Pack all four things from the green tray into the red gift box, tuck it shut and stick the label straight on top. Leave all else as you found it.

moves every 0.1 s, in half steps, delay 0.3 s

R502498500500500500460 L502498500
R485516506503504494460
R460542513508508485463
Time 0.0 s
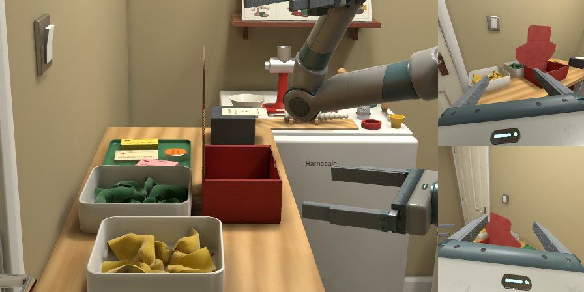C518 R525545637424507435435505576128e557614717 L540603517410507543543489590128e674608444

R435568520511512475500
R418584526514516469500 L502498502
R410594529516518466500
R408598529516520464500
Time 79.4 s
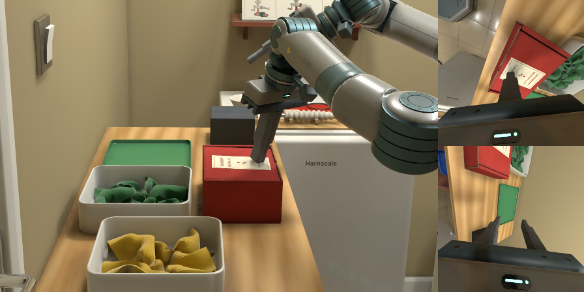C518 R521585650419559498441419498059e606560729 L520616593479594527420499439000e572575501

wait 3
L504492496500498498500
L504476496500494498500
L502468496500478500500
L502466496500460500540
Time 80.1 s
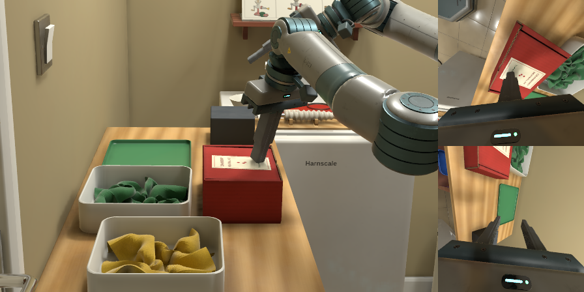C518 R521585650419559498441419498059e606560729 L520616593479594527421500439000e572575501

L502478494500442500500
L502488494500434500500
L500496494500428500500e499478526
L500502492500428500500
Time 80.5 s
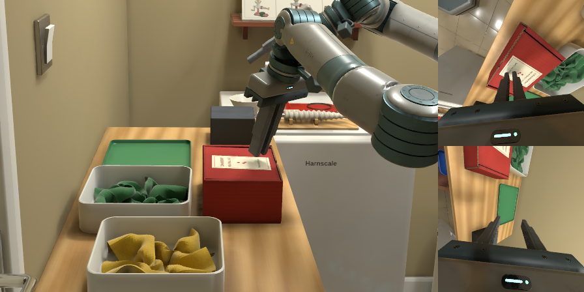C518 R521585650419559498441419498059e606560729 L520612592475594523434500425039e572571502

L500504492500426500500
L502504492500430500500
L502508494500438500500
L502514492500450502500
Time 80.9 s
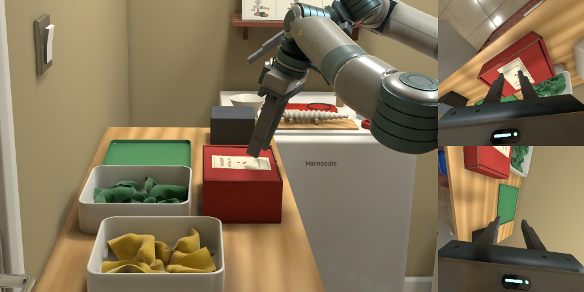C518 R521585650419559498441419498059e606560729 L519612591467594509475500403040e572568507

L502524496500468502500
L502530496
L502526498
hold
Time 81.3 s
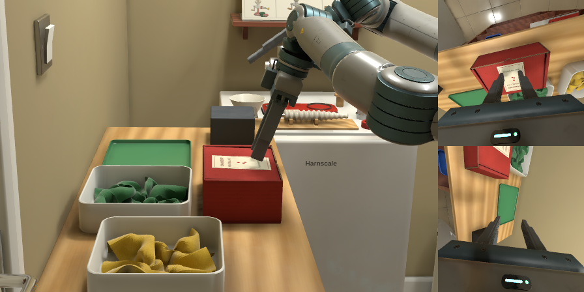C518 R521585650419559498441419498059e606560729 L519615590466594500502500400040e571567512

L504510498500500498500
L502508498
L496492498
L484478499
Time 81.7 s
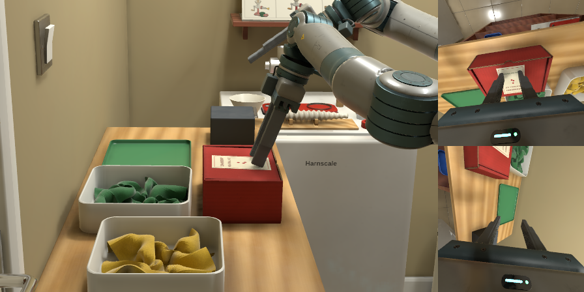C518 R522585650419559498441419498059e606560729 L519616590465594499503500400040e571569512

L460476497500500500500e501482522
L444484498e501488526
L454506498e499498524
L472524497e498512512
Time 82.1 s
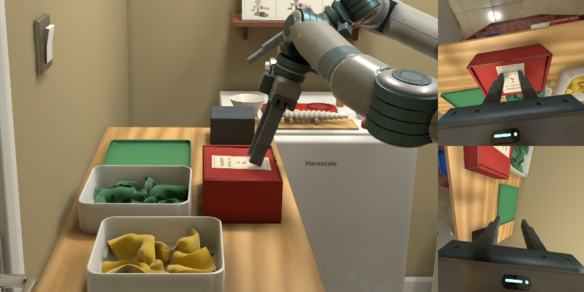C518 R521585650419559498441419498059e606560729 L515614590466594499503500400040e571567514

L490524496e498516504
hold
hold
L500506498
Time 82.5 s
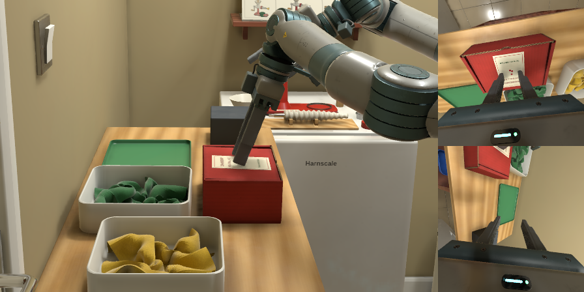C518 R521585650419559498441419498059e606560729 L510616590466594499503500400040e571567516

L492492498
L482478497
L460476497
L446484498
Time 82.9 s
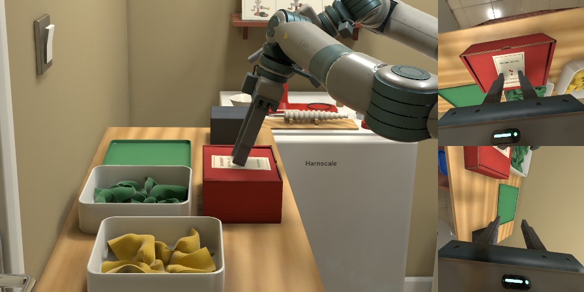C518 R521585650419559498441419498059e606560729 L510616590466594499503500400040e571567516

L454506498
L472522497
L490524496
hold
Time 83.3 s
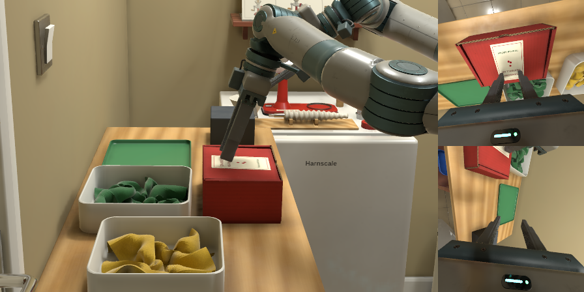C518 R521585650419559498441419498059e606560729 L501615590467594499503500400040e571566521

hold
hold
hold
hold
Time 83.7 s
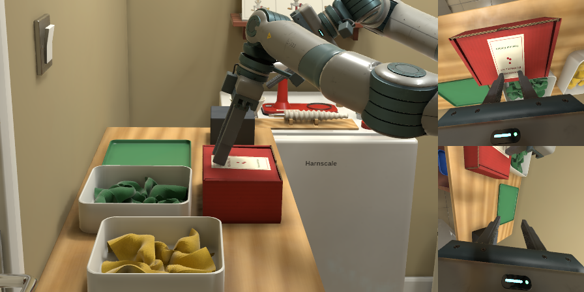C518 R522585650419559498441419498059e606560729 L500616590466594499503500400040e571568521

L502482496
L504454492500500500520
L521424473
L544410450e508450444
L565418424e511454410
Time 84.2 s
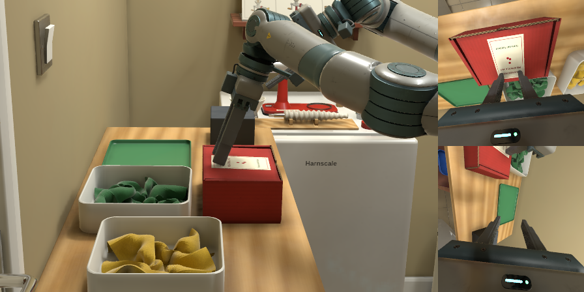C518 R521586650419559498441419498059e606560729 L500614589466594499503500400051e571567521

L577430409
L580442403
L582446401
L582446403e530466395
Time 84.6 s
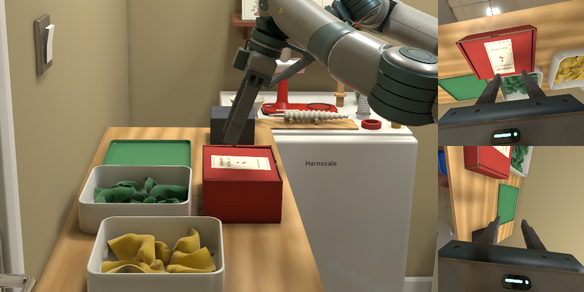C518 R521585650419559498441419498059e606560729 L510599577465594499503500400060e573559508

L583448405e538452399
L571456419e537454417
L556466436
L533482463
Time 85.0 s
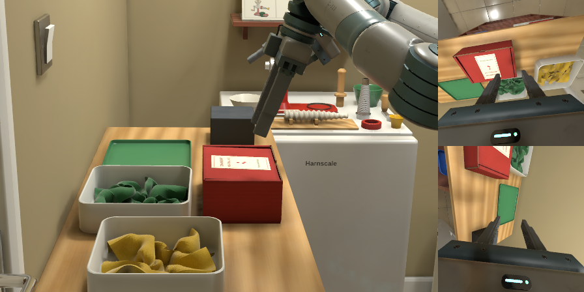C518 R521585650419559498441419498059e606560729 L522591564465594499503500400060e578553489

L515492481
L506496494
hold
hold
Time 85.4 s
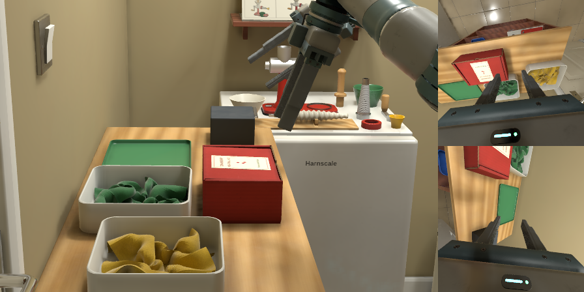C518 R521585650419559498441419498059e606560729 L529587556466594499503500400060e582550481

L504498498
hold
hold
hold
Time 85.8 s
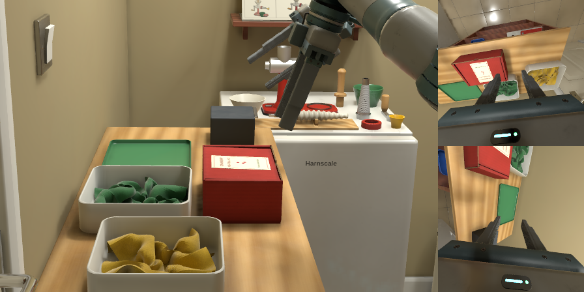C518 R521585650419559498441419498059e606560729 L529587556466594499503500400060e582549481

hold
hold
hold
hold
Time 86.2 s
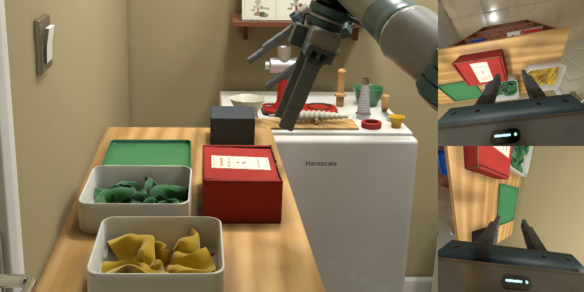C518 R521585650419559498441419498059e606560729 L529587556466594499503500400060e582549481

hold
hold
hold
hold
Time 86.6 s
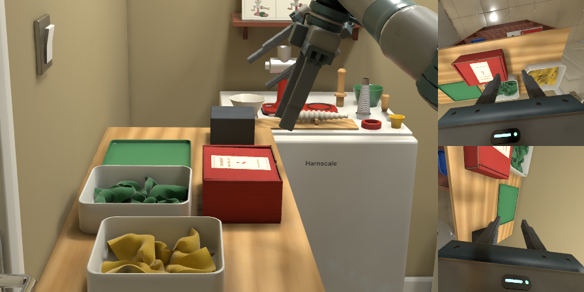C518 R521585650419559498441419498059e606560729 L529587556466594499503500400060e582549481

done
